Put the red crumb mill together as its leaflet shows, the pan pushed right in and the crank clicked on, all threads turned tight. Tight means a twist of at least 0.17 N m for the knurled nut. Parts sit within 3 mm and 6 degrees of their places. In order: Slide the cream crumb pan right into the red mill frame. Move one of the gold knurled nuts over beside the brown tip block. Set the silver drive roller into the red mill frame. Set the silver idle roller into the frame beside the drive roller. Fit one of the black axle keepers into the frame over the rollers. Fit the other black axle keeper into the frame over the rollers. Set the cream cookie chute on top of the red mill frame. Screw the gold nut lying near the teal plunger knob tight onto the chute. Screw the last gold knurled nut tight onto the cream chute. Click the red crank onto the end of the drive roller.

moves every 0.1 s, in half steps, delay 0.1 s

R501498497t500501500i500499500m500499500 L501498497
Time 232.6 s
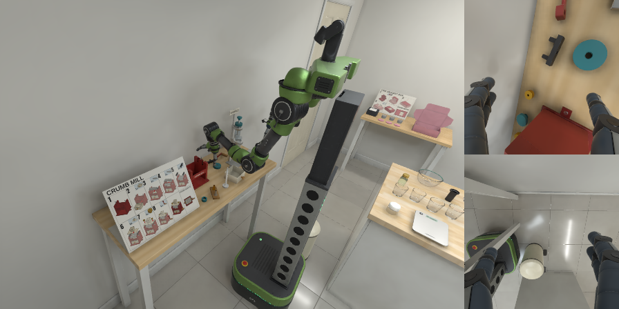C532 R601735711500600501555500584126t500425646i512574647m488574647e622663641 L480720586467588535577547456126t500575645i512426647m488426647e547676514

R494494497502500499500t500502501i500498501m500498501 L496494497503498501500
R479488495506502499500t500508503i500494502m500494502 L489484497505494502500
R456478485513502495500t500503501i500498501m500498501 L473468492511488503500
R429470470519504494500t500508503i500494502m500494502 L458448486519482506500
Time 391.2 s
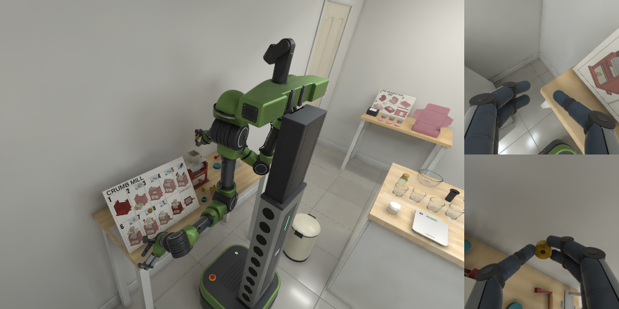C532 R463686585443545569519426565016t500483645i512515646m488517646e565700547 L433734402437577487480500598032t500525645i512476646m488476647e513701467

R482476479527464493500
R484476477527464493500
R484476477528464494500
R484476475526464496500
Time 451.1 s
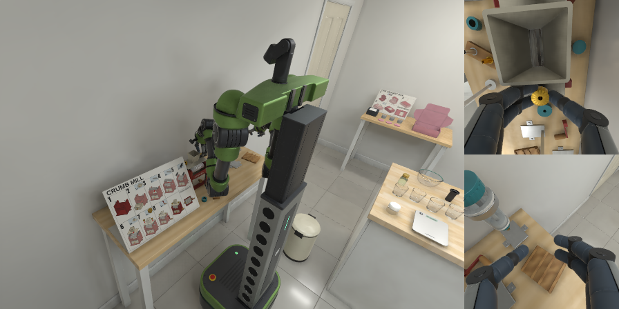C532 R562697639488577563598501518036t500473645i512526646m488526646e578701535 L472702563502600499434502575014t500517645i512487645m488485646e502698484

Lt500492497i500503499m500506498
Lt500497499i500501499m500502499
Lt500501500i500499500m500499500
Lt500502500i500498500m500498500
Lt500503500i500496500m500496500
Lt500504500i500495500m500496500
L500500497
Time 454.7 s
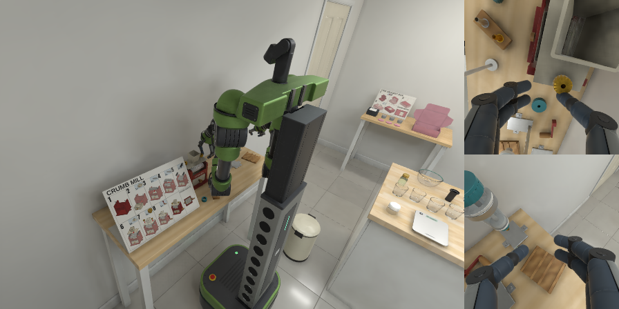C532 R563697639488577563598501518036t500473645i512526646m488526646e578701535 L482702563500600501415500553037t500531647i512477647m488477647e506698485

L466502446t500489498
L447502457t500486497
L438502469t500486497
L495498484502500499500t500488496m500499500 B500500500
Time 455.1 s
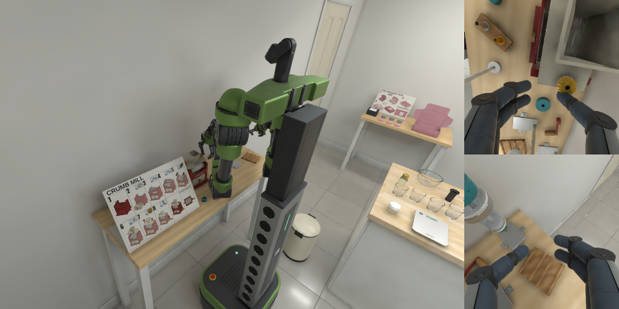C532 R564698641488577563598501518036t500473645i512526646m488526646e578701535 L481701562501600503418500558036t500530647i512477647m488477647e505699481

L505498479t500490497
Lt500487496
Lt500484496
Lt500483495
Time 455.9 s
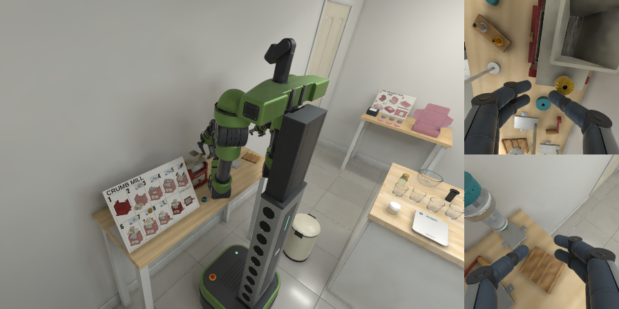C532 R563697639488577563598501518036t500473645i512526646m488526646e578701535 L481701561502600503419499559022t500515642i512477647m488476647e505699481

Lt500505502
Lt500510504
Lt500514505
L500494500t500516505
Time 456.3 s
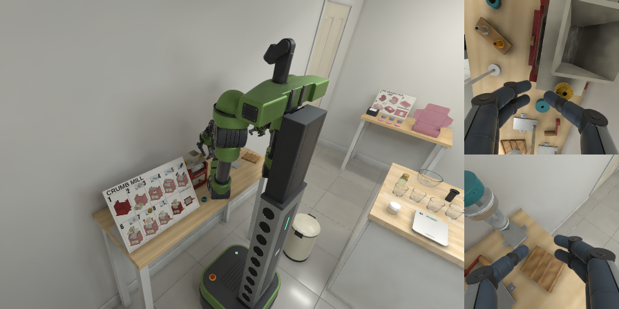C532 R563697639488577563598501518036t500473645i512526646m488526646e578701535 L480701560502600503418500557019t500512642i512477647m488476647e505699481

L499488498t500517504
L497484500t500517504
L496480501t500517503
Lt500517503
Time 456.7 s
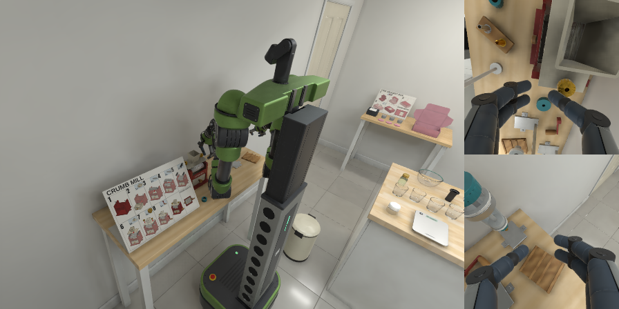C532 R564697639488577563598501518036t500473645i512526646m488526646e578701535 L482700560502600503418500558025t500519645i512477647m488476647e505698483

L494488499t500517502
Lt500512502
Lt500504500
Lt500499500
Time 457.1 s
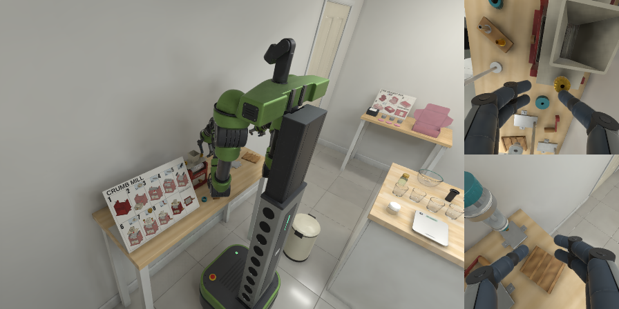C532 R563697639488577563598501518036t500473645i512526646m488526646e578701536 L481698561502600503418500557040t500534647i512477647m488476647e505698484

Lt500498500
L496500498t500495500
L490500500500498500500t500494499
L481500501498496501500t500493499
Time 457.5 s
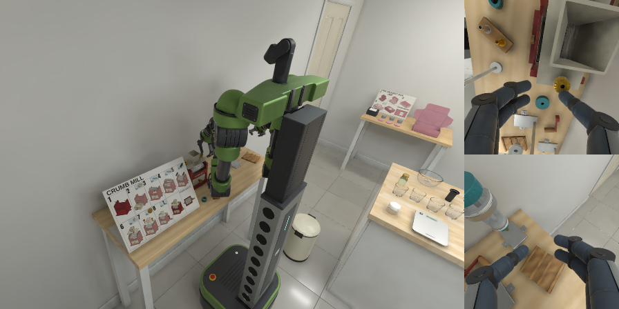C532 R563697639488577563598501518036t500473645i512526646m488526646e578701535 L480698561502600503418499558038t500532647i512477647m488476647e505698484

L474502504497494502500t500494499
L468502506497490502500t500495499
L466504508497488502500t500496500i500501500m500502500
L472510506497478502500t500497499i500503499m500504499
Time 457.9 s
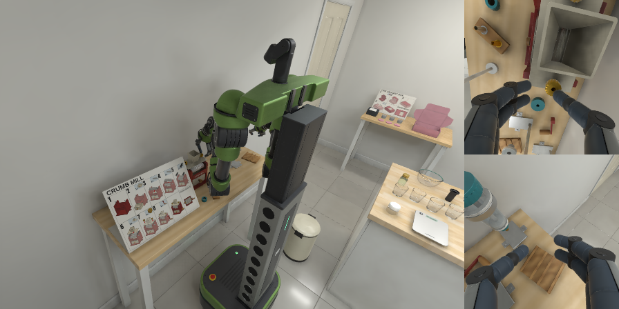C532 R563697639488577563598501518036t500473645i512526646m488526646e578701535 L476698562501600502416500554030t500524645i512477647m488476647e503697487

L482514503498470501500t500494498i500507498m500507498
L493518500498464501500t500499500i500501500m500501500
L499518498500462500500t500501501
L500516497500468500500
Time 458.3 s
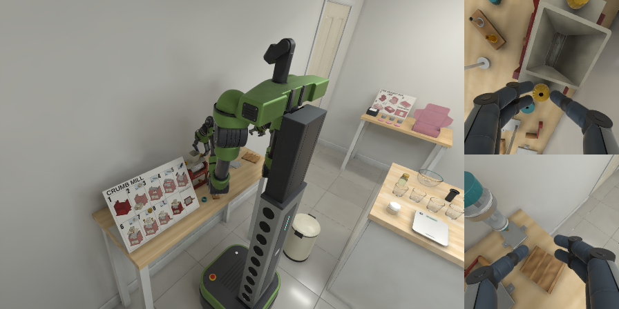C532 R563697639488577563598501518036t500473645i512526646m488526646e578701535 L472701563500600500409500541022t500520644i512481646m488481646e503697488

L502510496500476500500
L500506497
L500502497501494502500
hold
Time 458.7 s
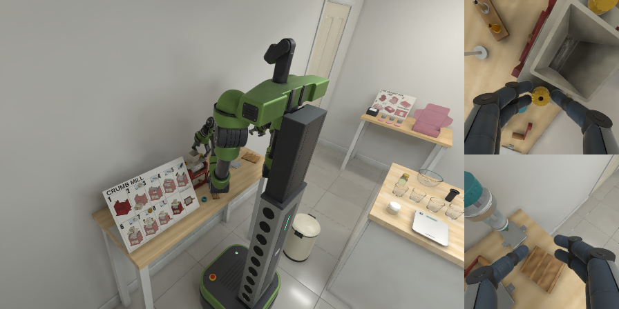C532 R563697639488577563598501518036t500473645i512526646m488526646e578701535 L472703563500600500403500525026t500522646i512479647m488479647e503697489

Lt500496500i500503500m500504500
Lt500495500i500505500m500505500
Lt500495500i500505500m500505500
Lt500495500i500505500m500505500
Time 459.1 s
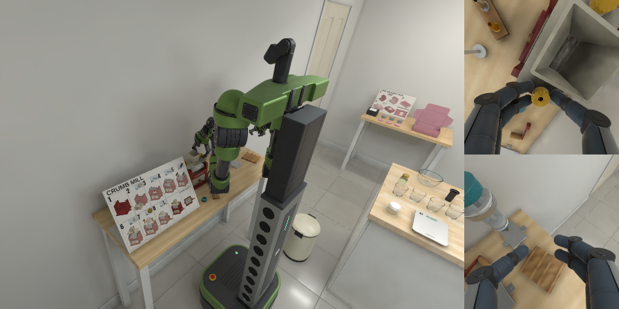C532 R563697639488577563598501518036t500473645i512526646m488526646e578701535 L473703563499600501403499524022t500520646i512481647m488481647e504697489

Lt500491496i500506497m500507497
Lt500482491i500512494m500514494
L500498497500504500500t500480490i500514494m500516493
L500498497500530500500t500482492i500511496m500515494
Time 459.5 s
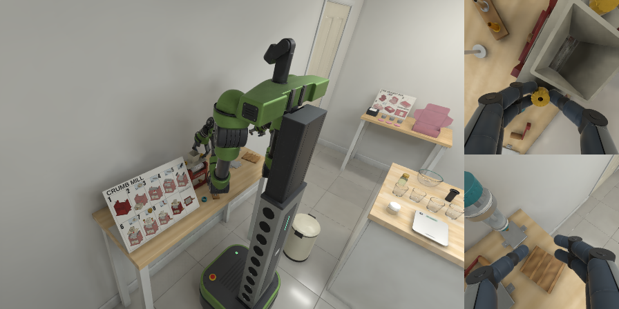C532 R563697639488577563598501518036t500473645i512526646m488526646e578701535 L472703563499600501403499525014t500516645i512486645m488484646e504697489

L502496496500564500500t500479491i500514495m500518493
L502496496500588500500t500479490i500515494
L502498496500594500500t500483492i500512495m500515494
L502496496501568502500t500493497i500504498m500505498
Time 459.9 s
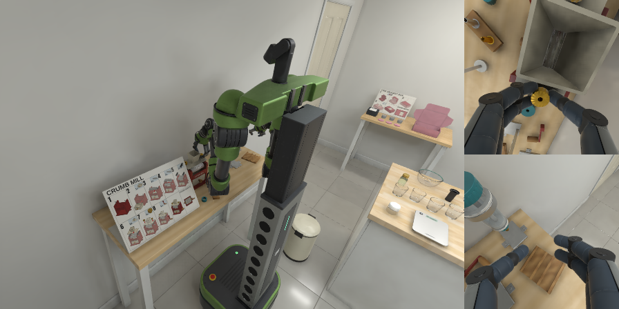C532 R563697639488577563598501518036t500473645i512526646m488526646e578701535 L472703563500600500415500553014t500516645i512486645m488484646e503698485

L502496496503536500500t500501500i500499500m500499500
Lt500502500i500497500m500498500
Lt500502500i500496500m500496500
hold
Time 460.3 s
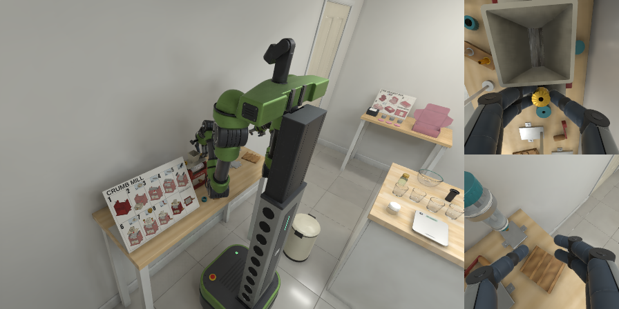C532 R563697639488577563598501518036t500473645i512526646m488526646e578701535 L473703563500600501434499575018t500519645i512485646m488483646e503698482

Lt500501499
hold
L500500497500496500500
L500500497500470500500
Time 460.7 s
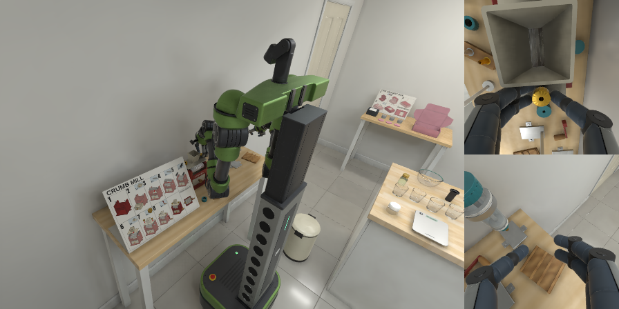C532 R563697639488577563598501518036t500473645i512526646m488526646e578701535 L473703563500600501434499575023t500520644i512482645m488480646e503698482

L500500497500438500500t500500501i500499500m500499500
L500498497500414500500t500501501i500498501
L502498499500406500500
L502498499500430500500t500501501i500498501
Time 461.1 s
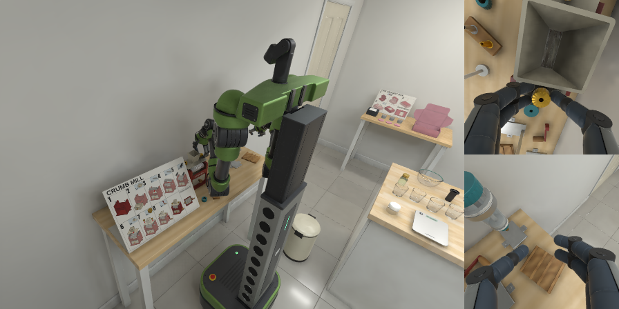C532 R563697639488577563598501518036t500473645i512526646m488526646e578701535 L473703563500600501408500540024t500521645i512481646m488479646e503697487

Lt500501500i500498500
Lt500501500
Lt500497500i500503500m500503500
Lt500496500i500504500m500505500
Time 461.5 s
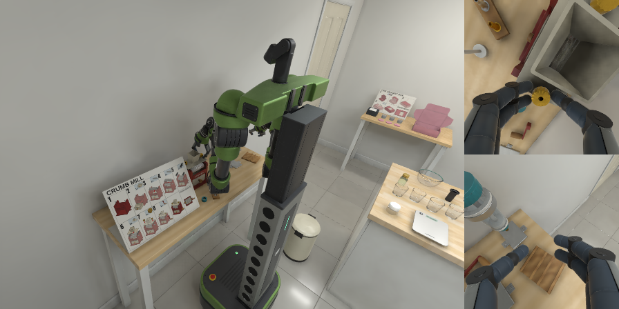C532 R563697639488577563598501518036t500473645i512526646m488526646e578701535 L473703563500600501403500524026t500522645i512479646m488479646e503697489

hold
Lt500501500i500504500m500505500
Lt500497499i500501500m500501500
Lt500486495i500509497m500509497
Lt500475489i500517493m500517493
Lt500472485i500520490m500521490
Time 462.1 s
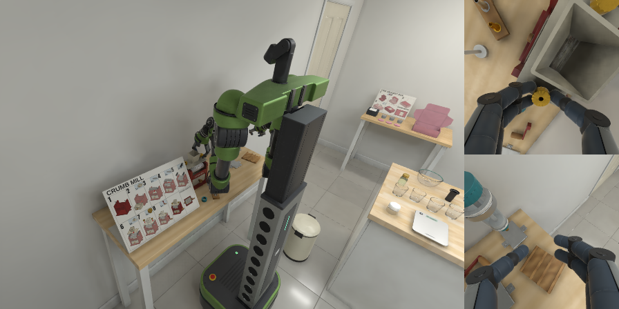C532 R563697639488577563598501518036t500473645i512526646m488526646e578701535 L473703563500600501403500525016t500518645i512485646m488484646e503697489

L500498497500504500500t500475487i500518492m500520491
L503498498500530500500i500518492
L503496498500562500500t500476488
L503498498501588502500t500479490i500515494m500518492
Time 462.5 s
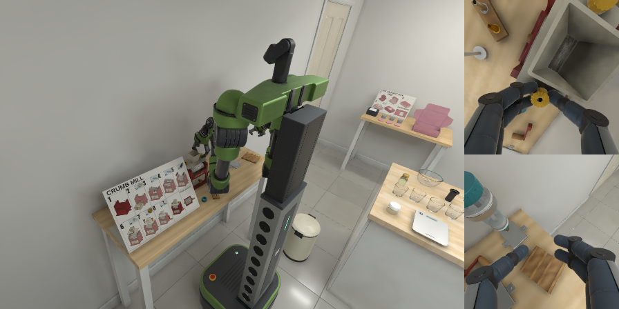C532 R563697639488577563598501518036t500473645i512526646m488526646e578701535 L472703563500600500404500530014t500516644i512486645m488484646e503697488

L503498498501594502500t500481492i500513495m500516494
L503496498501570502500t500493497i500505498m500506498
Lt500501500i500499500m500499500
Lt500502500i500498500m500498500
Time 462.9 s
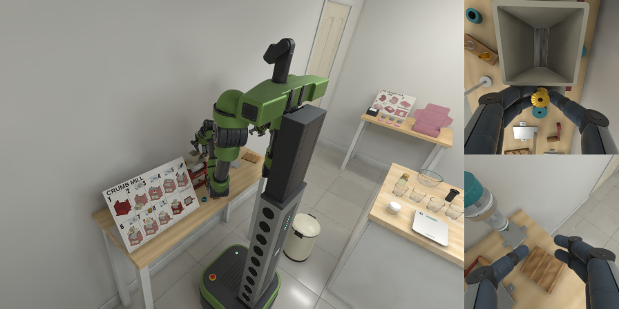C532 R563697639488577563598501518036t500473645i512526646m488526646e578701535 L472703563500600500432500574016t500518644i512486645m488484646e503698483

Lt500502500i500497500m500496500
L500498497
Lm500498500
hold
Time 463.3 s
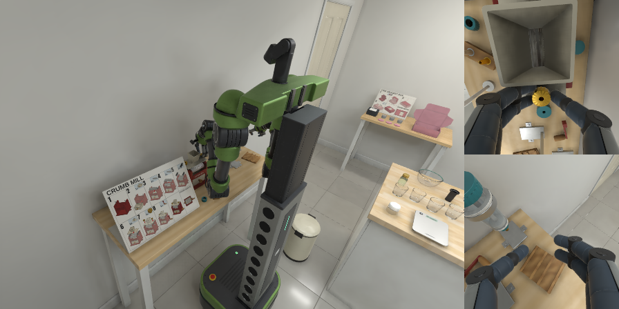C532 R563697639488577563598501518036t500473645i512526646m488526646e578701535 L473703563500600500434500575022t500521645i512483645m488481646e503698483

L500500497500498500500t500499499
L500500497500470500500
L500500497500438500500
L500498497500414500500
L502498499500408500500
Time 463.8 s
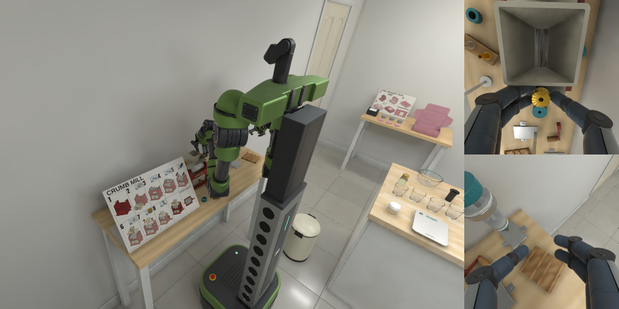C532 R563697639488577563598501518036t500473645i512526646m488526646e578701535 L472703563500600500419500559021t500520644i512483645m488481646e503698485

L502498499501430502500i500499500m500499500
Lt500501501i500498500m500498500
Li500497500
L500498497500498500500t500500501i500501501m500503500
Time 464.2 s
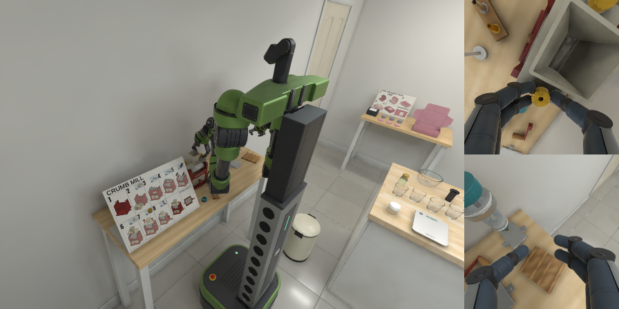C532 R563697639488577563598501518036t500473645i512526646m488526646e578701535 L473703563499600501403499525023t500520644i512482646m488480646e504697489

Lt500497501i500503501
Li500503501
Lt500496500i500504500m500504500
Lt500497499i500503499m500502500
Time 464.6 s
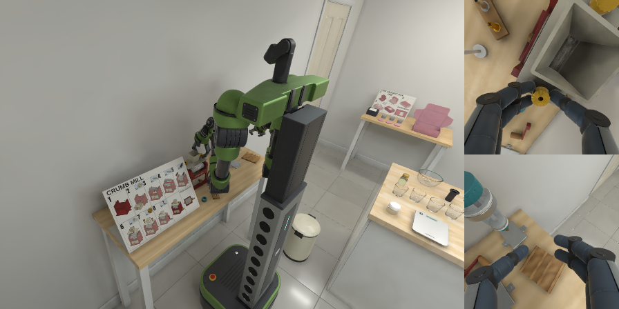C532 R563697639488577563598501518036t500473645i512526646m488526646e578701535 L472703563500600500403499525018t500518645i512483647m488483646e504697489

Lt500486494i500511496m500510497
L502498496500504500500t500476488i500519492m500518492
L502498496500530500500t500476488i500519492m500518492
L502498496500564500500
L502498496500588500500i500516493
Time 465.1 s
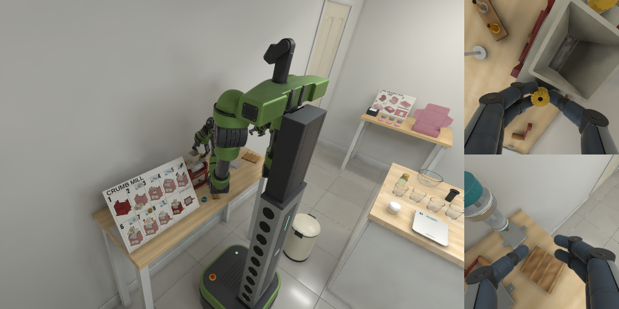C532 R563697639488577563598501518036t500473645i512526646m488526646e578701535 L472703563500600500406500534013t500516644i512486646m488486645e503697487

L502498496500594500500
L502496496501570502500t500478490
hold
hold
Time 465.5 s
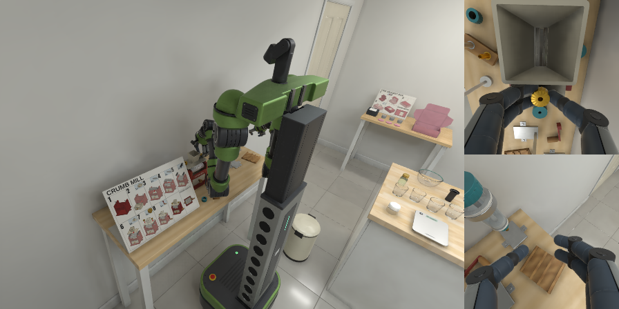C532 R563697639488577563598501518036t500473645i512526646m488526646e578701535 L472703563500600500432500574013t500516644i512487645m488486645e503698483

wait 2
Lt500488495i500509497m500509497
Lt500499500i500501500m500501500
Lt500501500i500499500m500499500
Lt500502500i500497500m500497500
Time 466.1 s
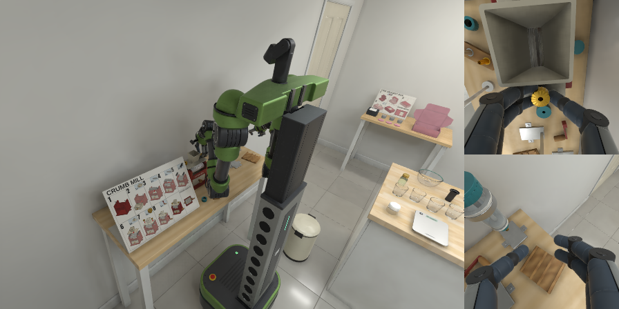C532 R563697639488577563598501518036t500473645i512526646m488526646e578701535 L473703563499600500434499576014t500517644i512486646m488485646e503698483

Lt500502500i500497500m500497500
hold
Lt500501499m500498500
Lt500500499
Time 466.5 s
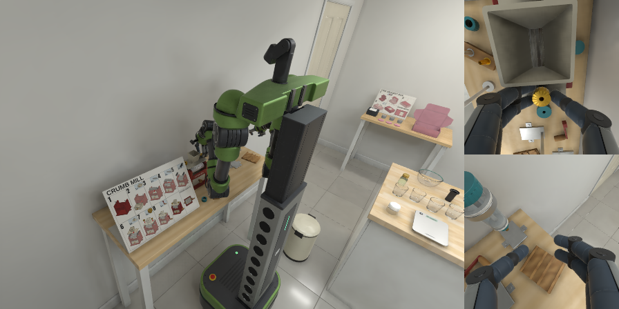C532 R563697639488577563598501518036t500473645i512526646m488526646e578701535 L473703563499600500434499576021t500520645i512483646m488482646e503698483

L500500497502486499500
L500500497502454499500
L500500497500424500500
L500498497500406500500
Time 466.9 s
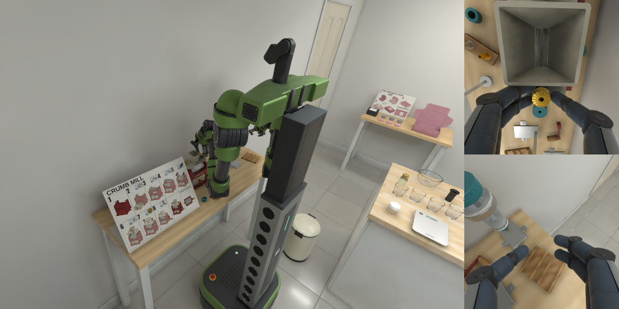C532 R563697639488577563598501518036t500473645i512526646m488526646e578701535 L473703563500600501423500564021t500521644i512483646m488481646e503698483

L500498497500416500500
L502498499500448500500i500498500
Lt500501501i500497500m500498500
Li500496500
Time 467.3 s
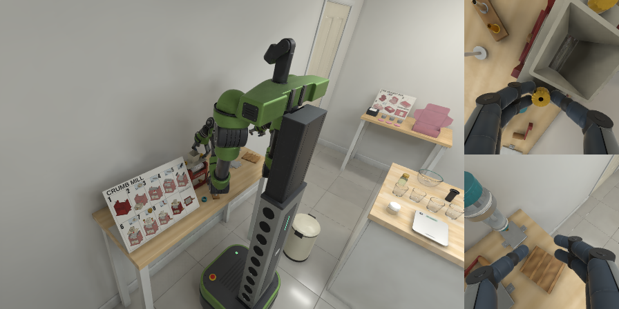C532 R563697639488577563598501518036t500473645i512526646m488526646e578701535 L473703563500600501403500525022t500521644i512482646m488481646e504697489

Lt500498502i500504501m500503501
L500498497500500500500t500497501i500504501m500503501
Lt500496500
Lt500499500i500501500m500501500
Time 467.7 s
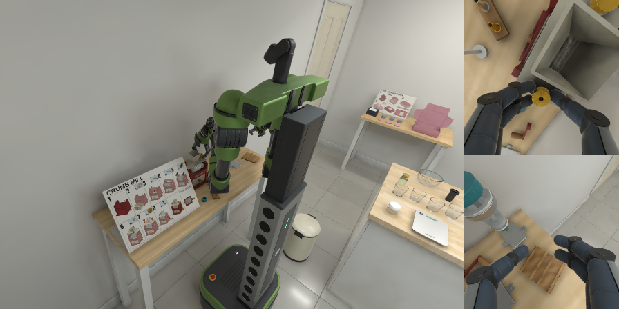C532 R563697639488577563598501518036t500473645i512526646m488526646e578701535 L473703563500600501403500525020t500519646i512483647m488482647e503697489

Lt500491497i500507498m500507498
Lt500483493i500513495m500513495
L500500497500516500500t500478490i500517493m500517493
L500498497500548500500t500481491i500514493m500514494
L502498496500576500500t500482492i500514494m500513495
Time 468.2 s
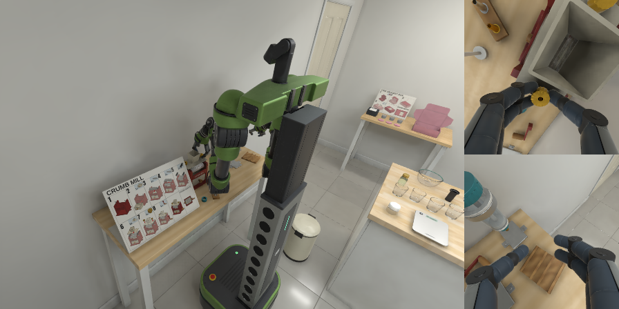C532 R563697639488577563598501518036t500473645i512526646m488526646e578701535 L472703563500600500405500530013t500516645i512486646m488485646e503697489

L502498496501592502500i500513495
L502498496501582502500
L502496496501554502500
hold
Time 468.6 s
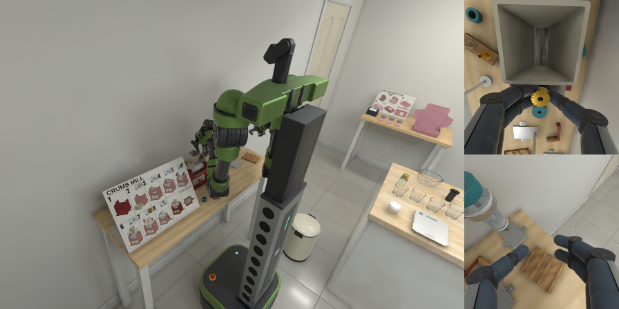C532 R563697639488577563598501518036t500473645i512526646m488526646e578701535 L472703563500600500430500572013t500516645i512487646m488485646e503698484

hold
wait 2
Lt500490497i500507498m500507498
Lt500499500i500501500m500501500
Lt500501500i500499500m500499500
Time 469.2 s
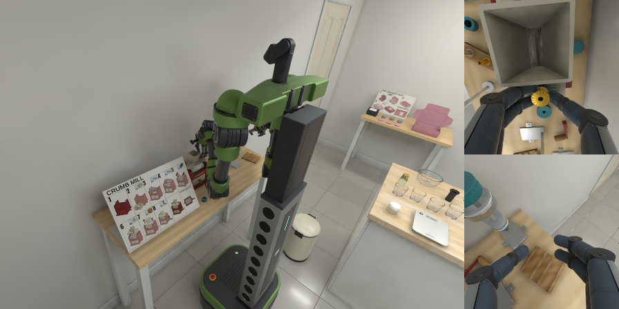C532 R563697639488577563598501518036t500473645i512526646m488526646e578701535 L473703563499600500435500576015t500517645i512486646m488485646e503698483

Lt500502500i500497500m500497500
Lt500503499i500496499m500496499
Lm500496500
Lm500498500
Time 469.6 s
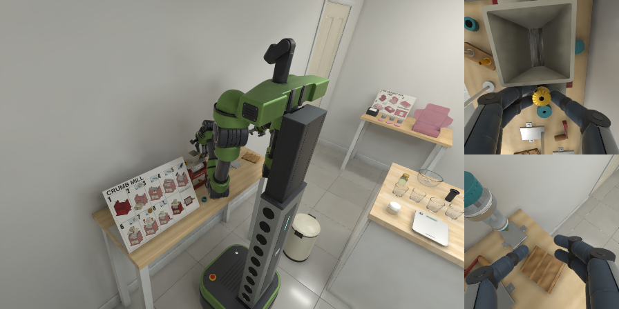C532 R563697639488577563598501518036t500473645i512526646m488526646e578701535 L473703563499600500435500576021t500520645i512483646m488482646e503698483

Li500497500m500499500
L500500497500484500500t500501501i500497501m500499501
L500500497500452500500i500497501m500498501
L500500497502424499500
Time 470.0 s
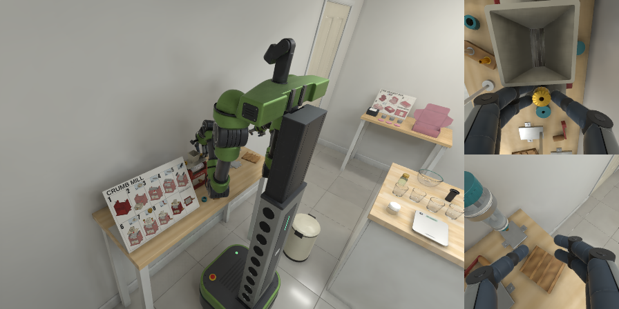C532 R563697639488577563598501518036t500473645i512526646m488526646e578701535 L473703563500600500431500572024t500522645i512480646m488480646e503698483

L500500497502406499500m500499500
L500498497500416500500
L500498500498448501500
L502498499498478501500t500501500
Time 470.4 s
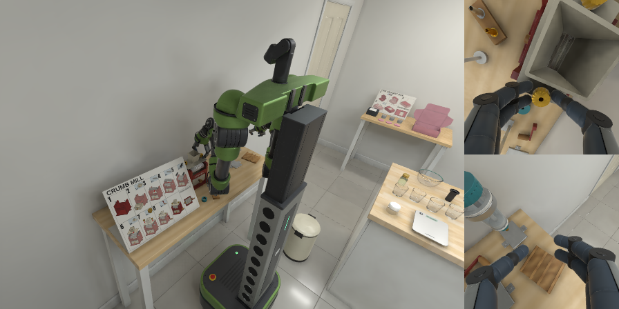C532 R563697639488577563598501518036t500473645i512526646m488526646e578701535 L473703563500600500404500527026t500522645i512479647m488479647e503697489

L500498497
Lt500495500i500505500m500505500
Lt500495500
Lt500495500i500505500m500505500
